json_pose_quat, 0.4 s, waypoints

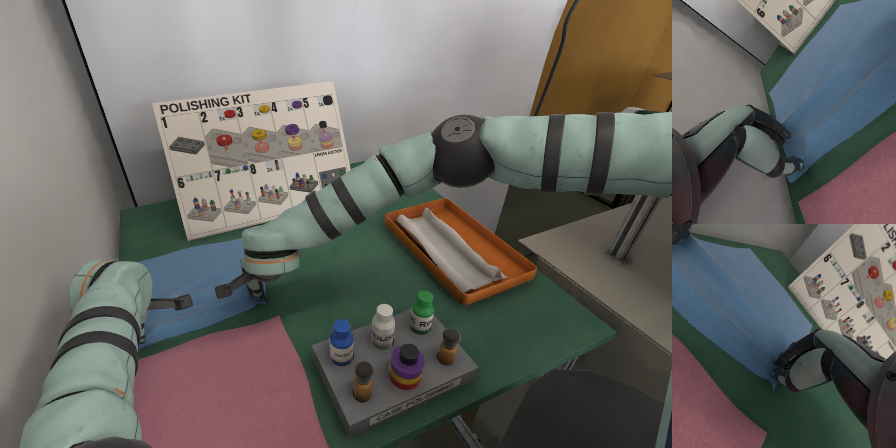R 627 0 13, 0 0 -100, 93 -38 0, 0, tips 15 37 102, 18 49 105, 3 44 105. L 707 182 21, 7 7 -99, -95 30 -5, 31, tips 13 -18 105, 17 -62 105, 3 -62 106. Base. Camera 181 281 532, 54 -61 -58, -75 -67 0
{"right": {"position": [0.627, 0.000, 0.013], "rotation": [0.001, -0.830, -0.557, -0.001], "gripper": 0.000, "thumb": [0.015, 0.037, 0.102], "index": [0.018, 0.049, 0.105], "middle": [0.003, 0.044, 0.105]}, "left": {"position": [0.707, 0.182, 0.021], "rotation": [0.051, -0.590, 0.806, 0.007], "gripper": 0.031, "thumb": [0.013, -0.018, 0.105], "index": [0.017, -0.062, 0.105], "middle": [0.003, -0.062, 0.106]}, "base": [0.000, 0.000, 0.000]}

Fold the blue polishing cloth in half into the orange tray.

{"right": {"position": [0.627, 0.000, 0.011], "thumb": [0.014, 0.050, 0.097], "index": [0.017, 0.037, 0.101], "middle": [0.004, 0.039, 0.103]}, "left": {"position": [0.714, 0.178, 0.028], "rotation": [0.042, -0.577, 0.815, 0.016], "gripper": 0.036, "thumb": [0.013, -0.016, 0.105], "index": [0.017, -0.063, 0.106], "middle": [0.003, -0.063, 0.106]}}
